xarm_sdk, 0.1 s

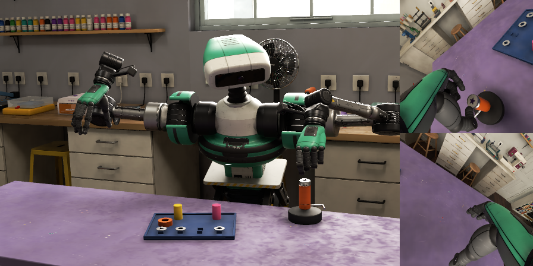R 445 -365 1061, 0 0 -100, 96 -29 0, 96, tips 15 -12 123, 21 106 124, 4 106 125, -13 107 122, -28 104 102. L 505 291 953, 0 0 -100, -100 9 0, 22, tips 17 -21 107, 17 -72 108, 6 -44 74, -10 -40 66, -22 -40 59. Base. Camera 2161 484 1401, -94 -28 -19, -28 96 -3
right.set_servo_cartesian([444.6, -365.2, 1061.1, -179.9, -0.1, 73.1])
right.set_gripper_position(850)
right.move_thumb(15.0, -12.0, 123.1)
right.move_index(21.1, 105.6, 124.2)
right.move_middle(4.0, 106.3, 125.3)
right.move_ring(-12.5, 106.7, 121.6)
right.move_little(-28.1, 104.4, 102.2)
left.set_servo_cartesian([505.0, 290.7, 953.0, 179.9, -0.1, -95.4])
left.set_gripper_position(195)
left.move_thumb(16.8, -21.0, 107.3)
left.move_index(16.9, -72.4, 107.6)
left.move_middle(6.5, -43.5, 74.4)
left.move_ring(-9.7, -40.4, 65.8)
left.move_little(-21.8, -39.5, 58.8)
base.move(0.0, 0.0, 0.0)

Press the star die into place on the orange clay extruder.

right.set_servo_cartesian([444.6, -365.3, 1061.0, -179.9, -0.1, 73.1])
left.set_servo_cartesian([505.3, 290.3, 951.1, 180.0, -0.2, -93.4])
left.set_gripper_position(193)
left.move_thumb(17.1, -20.9, 106.2)
left.move_index(16.9, -72.5, 107.6)
left.move_middle(6.5, -42.7, 73.6)
left.move_ring(-9.7, -40.4, 65.5)
left.move_little(-21.7, -39.6, 59.0)
base.move(-0.1, 0.0, 0.0)
